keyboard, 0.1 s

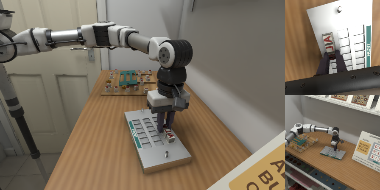R 83 291 358, 1 100 0, -95 1 -30, 17. Base. Camera 329, 2 45 89, 100 -5 0

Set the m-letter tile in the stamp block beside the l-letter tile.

> z15
